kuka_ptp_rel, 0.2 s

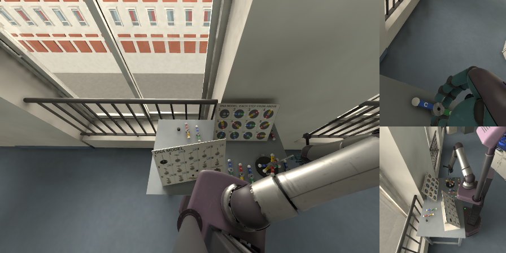R joints 47 52 7 104 76 -17 -40, 442 -350 148, 13 17 -98, 18 -97 -14, 20, tips 15 29 124, 23 65 125, 6 64 125, -10 40 66, -22 39 59. Torso joints 831. Base. Camera 5 176 921, 48 18 -86, 36 -93 0

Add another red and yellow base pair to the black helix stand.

PTP_REL {A1 -1.57, A2 4.86, A3 2.10, A4 -6.92, A5 9.64, A6 0.30, A7 -9.31}
GRIP(20.3)
SET_torso({t1 1.1})
